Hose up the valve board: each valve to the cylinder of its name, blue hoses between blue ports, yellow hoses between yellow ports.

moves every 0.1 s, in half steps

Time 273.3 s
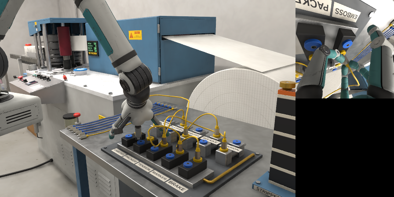C516 R490581450497579561497438579019t500486629i589471645m512515632r488515632l405469643e436447417

R499502498
hold
hold
hold
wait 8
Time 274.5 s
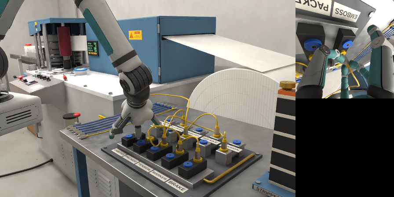C516 R490581450497579561497438579019t500486629i589471645m511515632r488515632l405469643e436447417

hold
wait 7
R498504496497500499500t500502498i501499500m496495496r504495496
R497506493496502500500t500504497m495494495r505494495
R497506493491502499500
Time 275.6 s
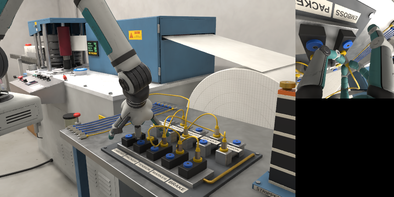C516 R490581449498580560497440580016t500488627i590471645m512514631r488514631l405469643e435447417

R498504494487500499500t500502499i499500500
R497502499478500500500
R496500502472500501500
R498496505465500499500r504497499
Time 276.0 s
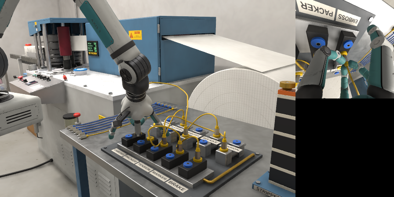C516 R490581449498589545497455589012t500489627i589471645m511512630r490512628l405469643e431444420

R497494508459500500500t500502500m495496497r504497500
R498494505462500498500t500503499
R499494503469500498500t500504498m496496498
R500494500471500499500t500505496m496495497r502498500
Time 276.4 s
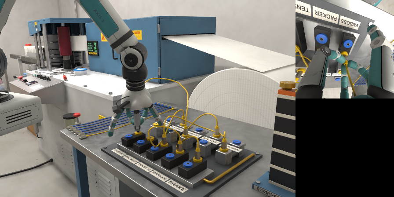C516 R490580449499598520497480598010t500488629i589471645m509512631r492510629l405469643e426441427

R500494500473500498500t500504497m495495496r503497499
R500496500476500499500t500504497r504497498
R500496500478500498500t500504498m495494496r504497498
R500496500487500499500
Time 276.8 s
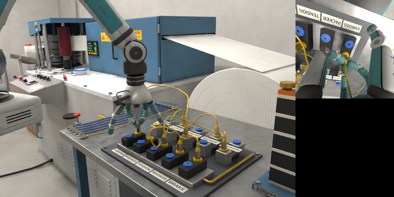C516 R490580449500600502496498600009t500489629i589471645m509511631r492509630l405469643e425441431

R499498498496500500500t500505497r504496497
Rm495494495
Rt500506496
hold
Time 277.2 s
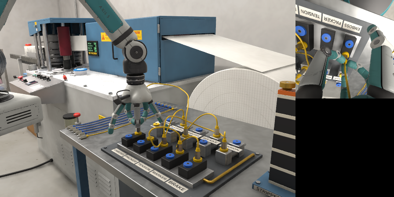C516 R490579449500600501496499600008t500489630i589471645m509511632r493509630l405469643e424441431

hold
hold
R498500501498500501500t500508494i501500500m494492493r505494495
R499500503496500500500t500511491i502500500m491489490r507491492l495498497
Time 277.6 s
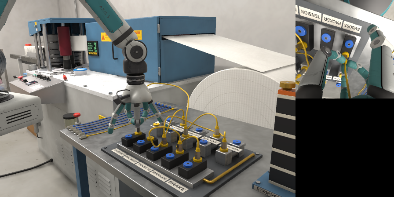C516 R490579449500600500496500600008t500489630i590471644m509511632r493509630l405469643e424441432

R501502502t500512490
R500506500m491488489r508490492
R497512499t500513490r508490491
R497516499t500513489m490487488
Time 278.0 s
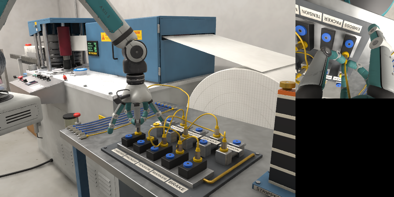C516 R490580449501600500496500600008t500489630i591471645m508511632r492509630l401468641e425441432

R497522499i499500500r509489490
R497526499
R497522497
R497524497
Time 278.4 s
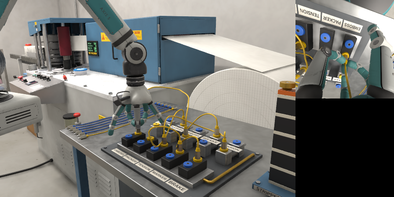C516 R490581449501600500496500600009t500489629i590471645m509512632r492510630l401468641e426441432

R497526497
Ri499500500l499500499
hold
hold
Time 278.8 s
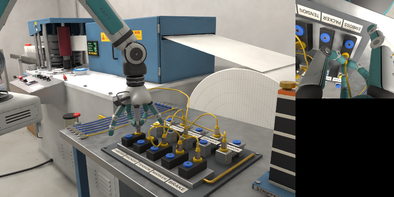C516 R490581449501600500496500600009t500489628i589471645m509512632r492510630l404469642e426442432

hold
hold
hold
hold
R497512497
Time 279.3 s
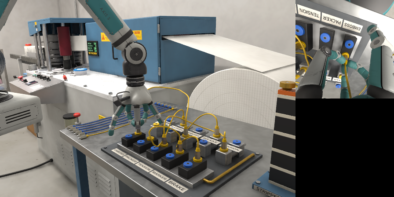C516 R490581449501600500496500600009t500489629i589471645m509512632r492510630l405469643e426442432

R499502498500500500500
R499500498
R499498498
R499498498t500505495i506498497m495493492r504495495l493498495
R499498498t500489502i515495491m504506499r495508501l486495490
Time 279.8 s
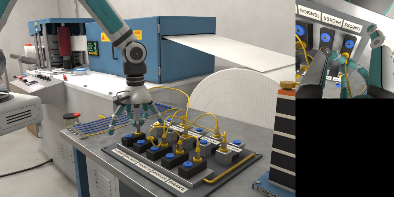C516 R490581449501600500496500600008t500490630i590471644m508511633r492510631l404469643e425441432

Rt500478505i519494488m511515502r488517504l488496491
Rt500475506i517495489m512517503r487519505l484495487
Rt500484504i511496491r490513504
Rt500494501i506498495m504506501r496506501
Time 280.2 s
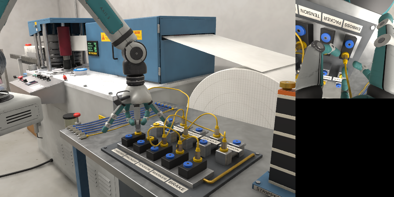C516 R491580449501600500496500600049t500467635i611464631m519526635r481526635l390465632e425441432

Rl497499497
hold
hold
R497496499i504499496
R497494499
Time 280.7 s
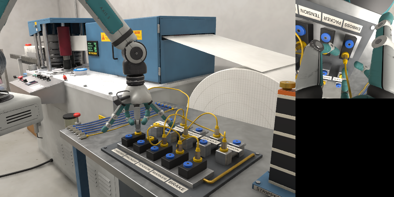C516 R490580449501600500496500600052t500466635i610464632m520528635r480528635l388464630e425441432

R500492500
R500490500i503499497
R497488499
R497484499i504499496
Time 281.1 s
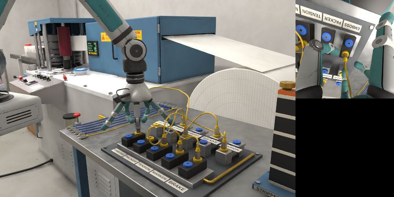C516 R490578449501600500496500600052t500466635i610464632m520528635r480528635l388464630e423440432

R498478501499500503500
R500478500
R499478498500500500500i503499497
R499476498
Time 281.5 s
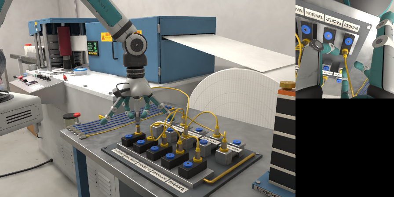C516 R490574449500600500496500600052t500466635i611464631m520528635r480528635l388464630e421439431

R497474499
R500468500
R500460500
R497452499
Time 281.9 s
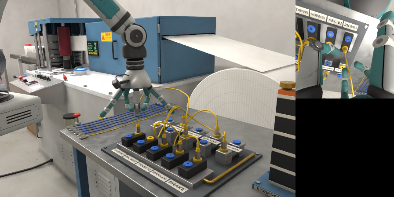C516 R490567449500600500496500600052t500466635i612464630m520528635r480528635l388464630e416437430

R497444499t500502498i501499499m499498498r501498498
R499438498t500505498m497496498r503496498
R499434498t500505498m497496498r503496498
R499438498i501500499
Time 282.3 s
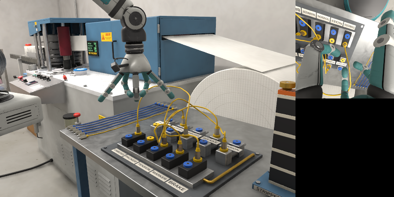C516 R490554449500600500496500600045t500470633i612463630m518525633r482525633l388464630e408434428

R497452499
R500474500t500501499i500501500m498496498r503496498l501500501
R500492500t500497500i501500499m500499500r500499500l500500499
Rt500501500
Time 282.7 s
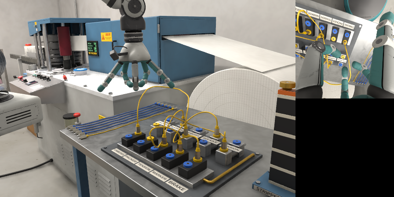C516 R490547449500600500496500600039t500471632i610464632m516522632r484522632l388464630e405433427

Rt500503498i501499499m497496498r503496498l502500501
Rt500499500i503499497m500501500r500501500l499499499
Rt500501500m499500500r500501500
Rt500499501m502503501l499500500
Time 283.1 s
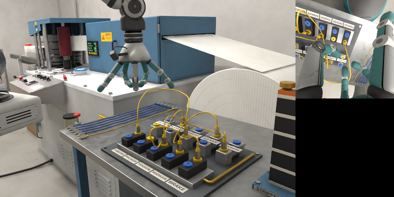C516 R490547449500600500496500600039t500471632i611464631m516521632r485522632l388463629e405433427

Rl499500500
R499500498
hold
hold
hold
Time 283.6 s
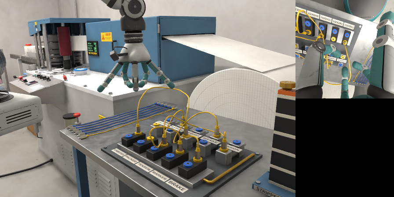C516 R490547449500600500496500600041t500471632i611464631m517523632r484523632l387463629e405433427

R472502512498508501500
R440504527496516500500
R415506540491528499500
R400508546490538502500
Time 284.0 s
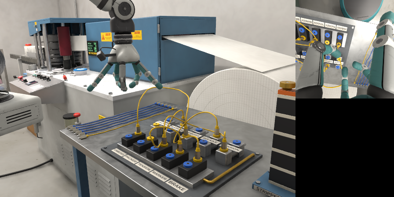C516 R479548454500600496509504599041t500471632i611464631m517523632r484523632l387463629e398432427

R393510549488546503500
R391514550487552505500
R391520550486554508500
R394528548489554509500
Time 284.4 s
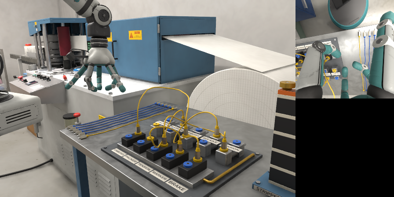C516 R455552465494599486545515588041t500471632i611464631m517523632r484523632l387463629e391431426

R407550543489550511500
R425572533491546510500
R458592520493538509500
R487604505497526508500
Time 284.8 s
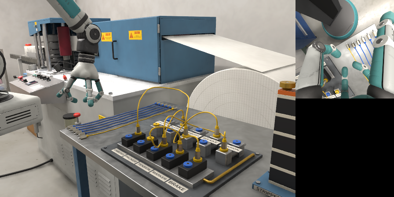C516 R438567473483597483571524566041t500471632i611464631m517523632r484523632l387463629e398433435

R500598500500514504500
R502580499
R501560497
R499542498
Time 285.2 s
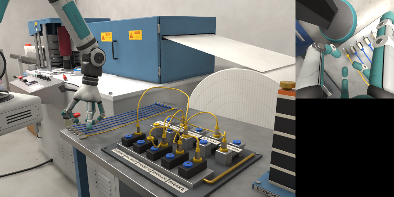C516 R438585473480596483574527561041t500471632i611464631m517523632r484523632l387463629e411439447

R499520498
hold
hold
hold
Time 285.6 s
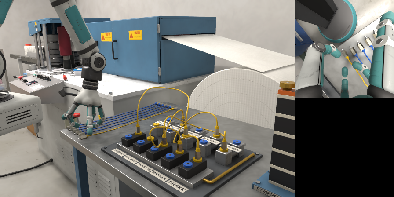C516 R438588473480597483574526562041t500471632i611464631m517523632r484523632l387463629e413440448

hold
R501498497
hold
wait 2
R495522493500506500500
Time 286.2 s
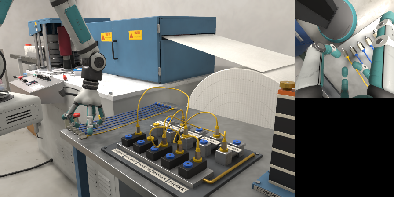C516 R438588473480597484574526562041t500471632i611464631m517523632r484523632l387463629e413440448

R491544489500512500500
R494542492500510500500
R498526496
R499514498
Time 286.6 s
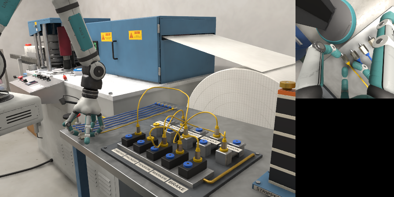C516 R437596471479596485578526557041t500471632i611464631m517523632r484523632l387463629e418443452

R499508498t500502500i502499498m499499500r501499500
Rt500505500m497496500r502496500
R499502498
R499502498t500505500m497496500r502496500
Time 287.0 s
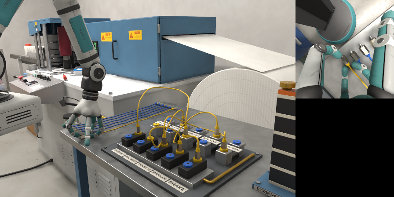C516 R437598472479597485578526557034t500475632i612463630m515521632r485520632l387463629e419444453

R499502498t500504500m497496500r503496500
Rt500504500m497496500
Rt500504500m497496500r503497500
R499492498t500504500m497496500r503496500
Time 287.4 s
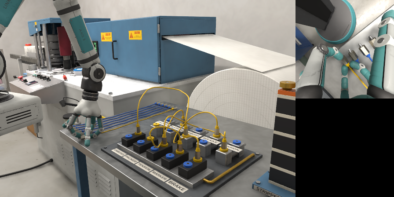C516 R437598472479597485578526557025t500480632i613463629m513517632r488516632l387463629e419444453

R499482498t500502500m497496500r503496500
R499468498t500499500m499500500r501500500
R499456498t500502498i499500501m498498498r502498498l501500501
R499456498t500505497i496501503m497497497r503497497l504501503
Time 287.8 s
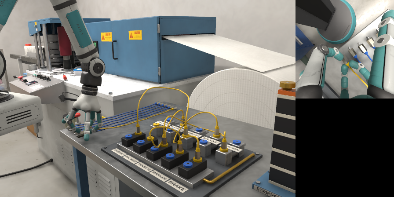C516 R437591472479597485578526557022t500481632i613463629m512515633r489515633l387463629e415441449

R501464497i493502506m496496496r504496496l507502506
R501480497t500505497
Ri494502505l506502505
Ri494502505l506502505
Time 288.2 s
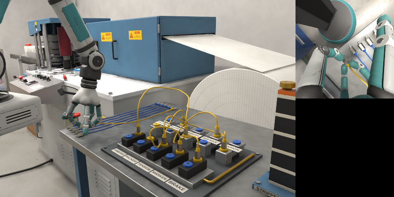C516 R437587471479597485578526557020t500483632i606465635m512515633r488514632l394465635e412439446

Ri494502505l506502505
Ri494502504l506502504
R500494500
R504472498503500497500t500505497i498501501m495496497r505497497l502501501
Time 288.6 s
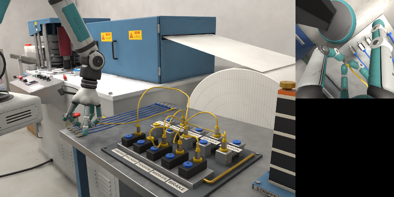C516 R437586472479597485578526557020t500483632i599468641m512515633r488514632l401468640e411438446

R510446498506502493500i497501502l504502502
R512424497508502492500i495502503l505502503
R514410498509504490500m494496496l505502503
R516404498512504486500i498501501l505502503
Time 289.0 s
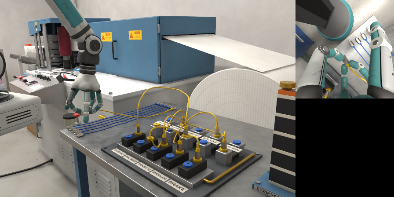C516 R440571472485598491581518557020t500483632i595469643m512515633r488514633l406469643e399432434

R516404498512504486500i498501501
R516406498513506484500
R521408498515506483500
R533412497515504483500i498501501r506497496
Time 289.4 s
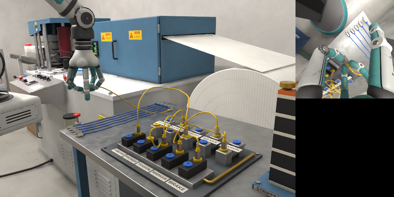C516 R444550472497600502584501554020t500483632i593470644m512515633r488514633l409471645e380431418

R550424496514504481500
R572448496514506481500
R587472496516506480500
R595490495515506479500i498500500
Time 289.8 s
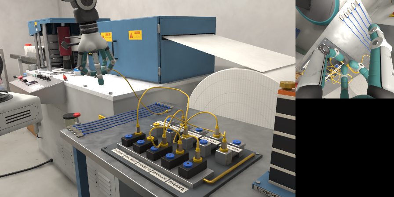C516 R459538471512598513585483550020t500483632i592471644m512515633r488514633l409471645e374431416

R596500492515504479500
R595504493514504477500
R595506495514506477500
R595506495515504479500
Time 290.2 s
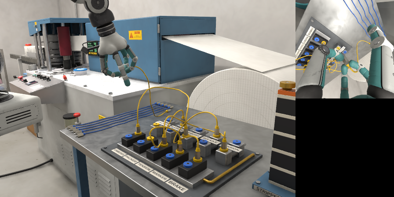C516 R481538471528593523582464544020t500483632i590471644m512515633r488514633l409471645e382430421

R595506495513504479500
R593514494513504479500
R587526496511504480500
R563538495508504484500
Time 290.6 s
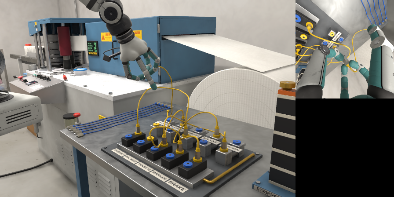C516 R502541470542585531577449538020t500483632i590471644m512515633r488514633l409471645e395431425

R536546498506502489500
R522546500507502491500i499500501m493496495r507498496
R514544498505502491500
R507540497503500492500
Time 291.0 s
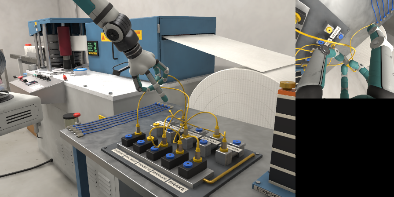C516 R509551470548581534574442534020t500483632i589471645m512515633r488514633l409471645e405433427

R502534499502500495500
R500532500502502495500
R498532501t500505496m495495496r505495496
R499534498503500497500
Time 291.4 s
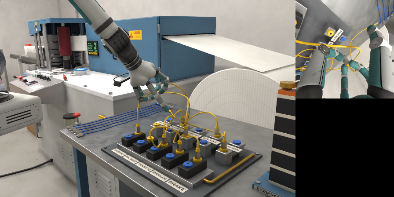C516 R509559470551578535572439533020t500483632i589471645m512515633r488514633l409471645e410435429

R499534498
R499522498501500497500
R499508498499500498500
hold
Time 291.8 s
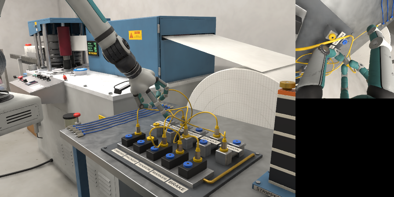C516 R509564469553577535571437532020t500483632i589471645m512515633r488514633l409471645e414436430

hold
hold
hold
hold
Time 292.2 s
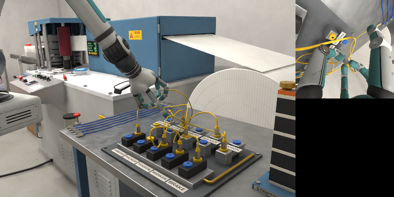C516 R509564469553577535571437532020t500483632i589471645m512515633r488514633l409471645e414436430

hold
hold
R498518501
R498538501502500499500
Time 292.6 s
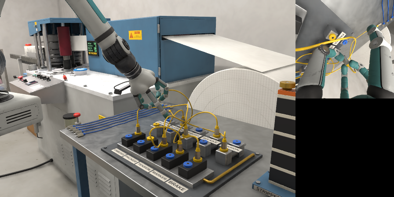C516 R509565470553577535571437532020t500483632i589471645m512515633r488514633l409471645e416437430

R499554498
R500558496
R499548498
R497534499
